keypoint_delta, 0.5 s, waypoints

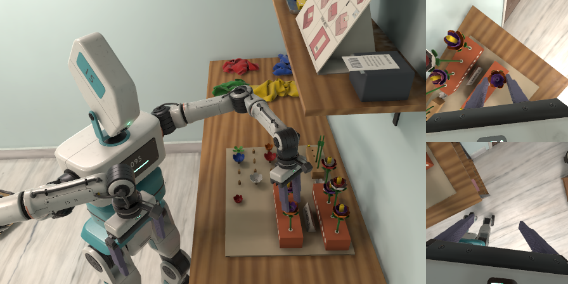R -250 824 608, 0 100 0, -59 0 -81, 128. L 193 961 875, 9 99 -10, -74 0 -68, 50. Base. Camera 1164, -5 61 79, 100 8 0

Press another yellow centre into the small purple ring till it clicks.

R500500500 L509465555514500512487500488 B500500500
